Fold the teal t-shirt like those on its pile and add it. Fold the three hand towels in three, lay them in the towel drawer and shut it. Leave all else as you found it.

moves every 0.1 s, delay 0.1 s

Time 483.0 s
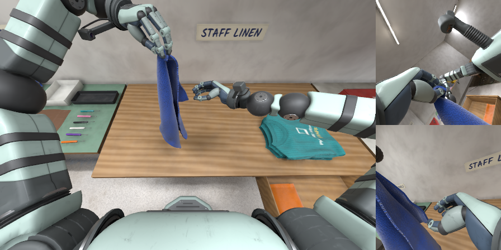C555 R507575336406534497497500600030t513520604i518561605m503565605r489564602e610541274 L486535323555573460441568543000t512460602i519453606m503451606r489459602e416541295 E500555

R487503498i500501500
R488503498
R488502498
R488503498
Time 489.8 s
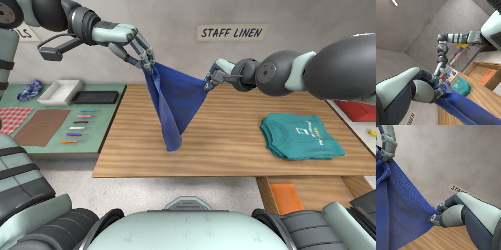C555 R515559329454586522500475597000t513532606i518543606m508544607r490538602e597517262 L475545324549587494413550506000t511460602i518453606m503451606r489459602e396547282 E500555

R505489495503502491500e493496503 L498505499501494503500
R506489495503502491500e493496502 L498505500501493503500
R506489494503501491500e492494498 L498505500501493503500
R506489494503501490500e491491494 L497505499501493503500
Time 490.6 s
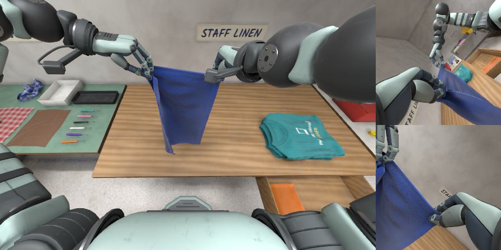C555 R519551326480592533497466594000t513532606i518544606m508544607r490538602e590511259 L472550325543590505410543491000t511460602i518453606m503450606r489455604e391549277 E500555

hold
hold
hold
L498499499
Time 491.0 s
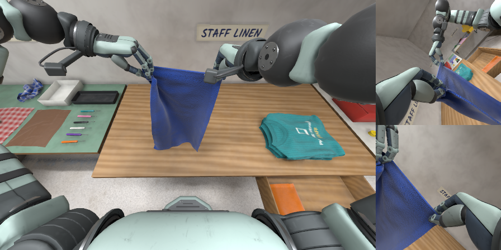C555 R520550325481592533496466594000t513532606i519544606m508544607r490538602e590510258 L473550325542590505410543490000t511460602i518453606m502450606r489454604e391549277 E500555

hold
hold
hold
hold
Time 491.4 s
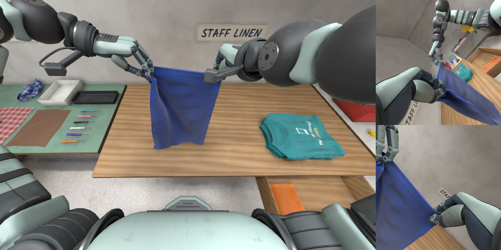C555 R520550325481592533496466594000t513532606i519544606m508544607r490538602e590510258 L473550325542590505410543490000t511460602i518453606m502450606r488454604e391549277 E500555

hold
hold
hold
hold
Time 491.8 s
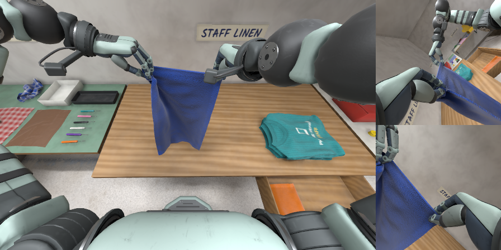C555 R520550325481592533496466594000t513532606i519544606m508544607r490538602e590510258 L472550325542590505410543490000t511460602i518453606m502450607r488454604e391549277 E500555

hold
hold
hold
hold
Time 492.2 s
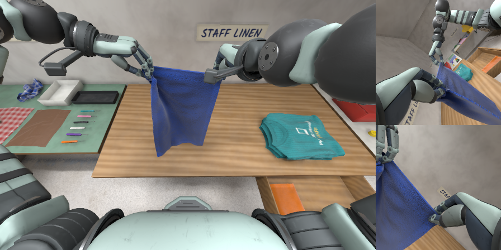C555 R520550325481592533496466594000t513532606i519544606m508544607r490538602e590510258 L472550325542590505410543490000t511460602i518453606m502450607r488454604e391549277 E500555

hold
hold
hold
hold
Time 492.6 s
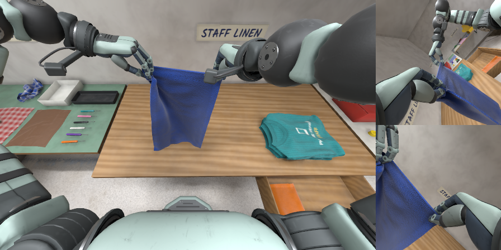C555 R520550325481592533496466594000t513532606i519544606m508544607r490538602e590510258 L472550325542590505410543490000t511460602i518453606m502450607r488454604e391549277 E500555

hold
hold
hold
hold
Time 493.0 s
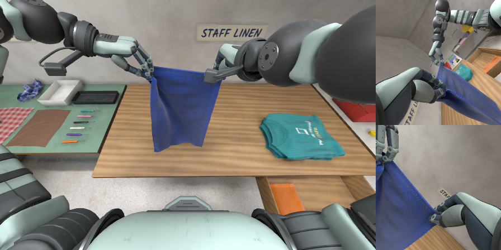C555 R520550325481592533496466594000t513532606i519544606m508544607r490538602e590510258 L472550325542590505410543490000t511460602i518453606m502450607r488454604e391549277 E500555

hold
hold
hold
hold
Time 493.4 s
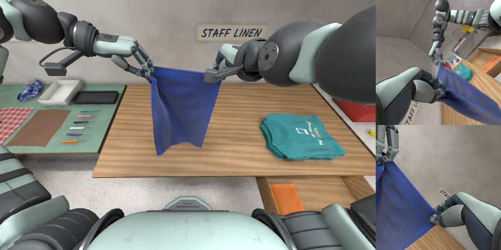C555 R520550325481592533496466594000t513532606i519544606m508544607r490538602e590510258 L472550325542590505410543490000t511460602i518453606m502450607r488454604e391549277 E500555

hold
hold
hold
hold
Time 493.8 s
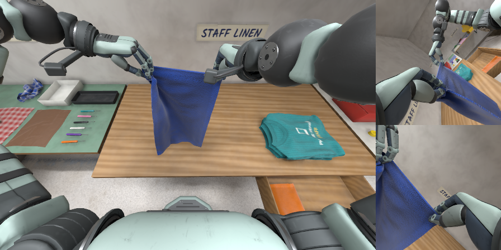C555 R520550325481592533496466594000t513532606i519544606m508544607r490538602e590510258 L472550325542590505410543490000t511460602i518453606m502450607r488454604e391549277 E500555

hold
hold
hold
hold
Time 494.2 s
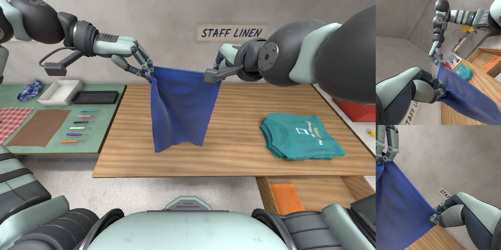C555 R520550325481592533496466594000t513532606i519544606m508544607r490538602e590510258 L472550325542590505410543490000t511460602i518453606m502450607r488454604e391549277 E500555

hold
hold
hold
hold
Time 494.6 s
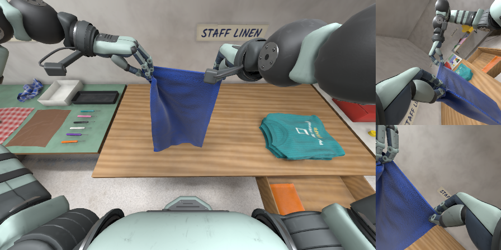C555 R520550325481592533496466594000t513532606i519544606m508544607r490538602e590510258 L472550325542590505410543490000t511460602i518453606m502450607r488454604e391549277 E500555

hold
hold
hold
hold
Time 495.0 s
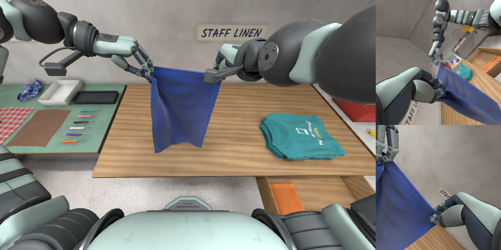C555 R520550325481592533496466594000t513532606i519544606m508544607r490538602e590510258 L472550325542590505410543490000t511460602i518453606m502450607r488454604e391549277 E500555

hold
hold
hold
hold
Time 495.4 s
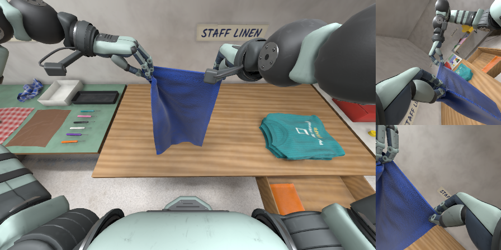C555 R520550325481592533496466594000t513532606i519544606m508544607r490538602e590510258 L472550325542590505410543490000t511460602i518453606m502450607r488454604e391549277 E500555

hold
hold
hold
hold
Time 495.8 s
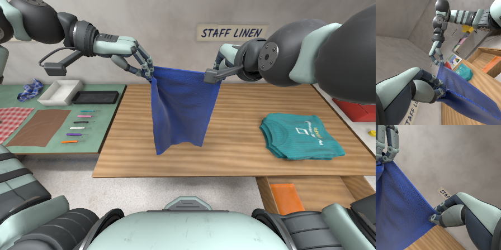C555 R520550325481592533496466594000t513532606i519544606m508544607r490538602e590510258 L472550325542590505410543490000t511460602i518453606m502450607r488454604e391549277 E500555

hold
hold
hold
hold
